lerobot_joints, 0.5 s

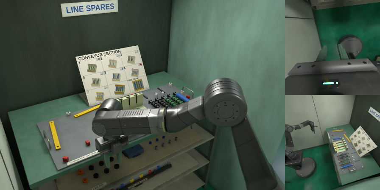R joints -49 40 62 0 78 45, 492 392 211, -1 -1 -100, 6 -100 1, 36. Torso joints 479. Base. Camera -142 628 873, 76 -43 -49, -49 -87 1
{"j1.pos": -48.5, "j2.pos": 40.0, "j3.pos": 62.2, "j4.pos": 0.1, "j5.pos": 78.3, "j6.pos": 44.8, "grip.pos": 32, "t1.pos": 478.6, "forward.pos": 0.0, "left.pos": 0.0, "turn_left.pos": 0.0}

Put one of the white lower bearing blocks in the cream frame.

{"j1.pos": -47.0, "j2.pos": 43.5, "j3.pos": 57.8, "j4.pos": 0.1, "j5.pos": 79.0, "j6.pos": 43.3, "grip.pos": 32, "t1.pos": 478.6, "forward.pos": 0.0, "left.pos": 0.0, "turn_left.pos": 0.0}
